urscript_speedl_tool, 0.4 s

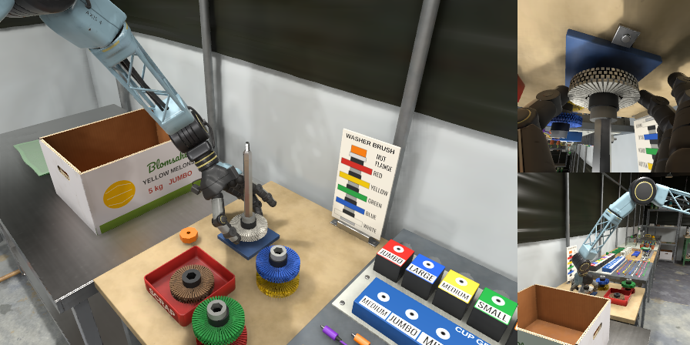R -31 612 765, 52 81 -28, 48 -1 88, 93, tips 0 -59 176, 30 96 176, 0 57 178, -30 96 176. Camera 664, 0 51 86, 100 0 0

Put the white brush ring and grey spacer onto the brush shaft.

speedl(in_tool([0.003, 0.001, 0.004, 0.00, 0.00, 0.00]), a=5)
rq_move(95)
set_thumb([0.000, -0.006, 0.000])
set_index([0.000, 0.000, 0.000])
set_middle([0.000, 0.007, -0.002])
set_ring([0.000, 0.000, 0.000])
